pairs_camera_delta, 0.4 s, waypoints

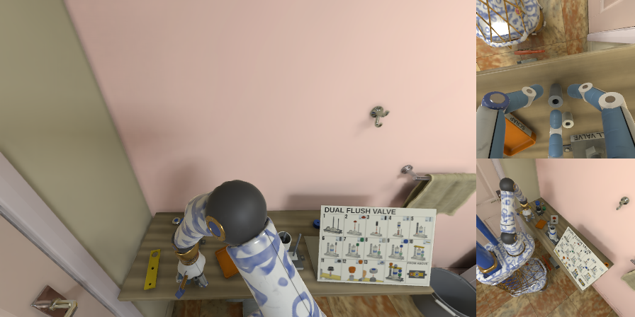R -157 445 660, 0 83 55, -78 -35 52, 38, tips 0 -27 146, 23 13 147, -23 14 147. Base. Camera 775, 0 -83 -55

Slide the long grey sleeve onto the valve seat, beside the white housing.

position x=+0 y=+0 z=+0 grip=-17 thumb thumb_x=+0 thumb_y=+8 thumb_z=+0 index index_x=-8 index_y=-5 index_z=+0 middle middle_x=+8 middle_y=-5 middle_z=+0 | base forward=+0 left=+0 turn_left=+0.0
